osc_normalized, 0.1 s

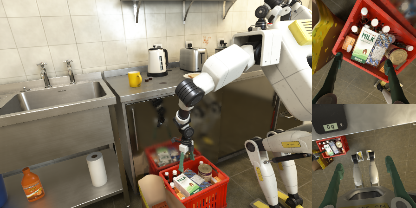R 356 -44 1055, -1 0 -100, 0 -100 0, 124. L 287 570 413, 0 0 -100, 43 -90 0, 124. Camera -542 1084 1207, 87 -35 -35, -39 -92 -7

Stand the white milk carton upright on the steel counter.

[0.000, 0.000, 0.000, 0.000, 0.000, 0.000, -1.00, 0.003, 0.001, -0.148, 0.001, -0.003, -0.111, -1.00]
